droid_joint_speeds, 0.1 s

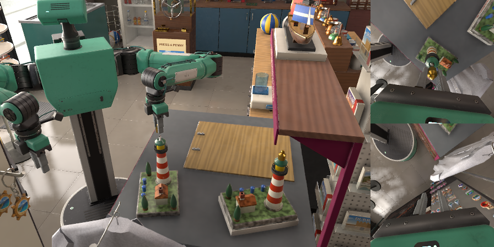R joints 122 34 -118 90 -63 81 109, 631 -200 338, 0 1 -100, 88 48 1, 28. L joints 94 49 -81 113 97 -101 158, 525 222 298, 1 1 -100, 100 6 1, 24. Torso joints 676. Base. Camera 1501 -85 954, -78 33 -53, 41 91 -2

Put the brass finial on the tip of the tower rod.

[0.00, 0.00, 0.00, 0.00, 0.00, 0.00, 0.00, 0.75, 0.00, 0.00, 0.00, 0.00, 0.00, 0.00, 0.00, 0.99, 0.000, 0.000, 0.000, 0.00]
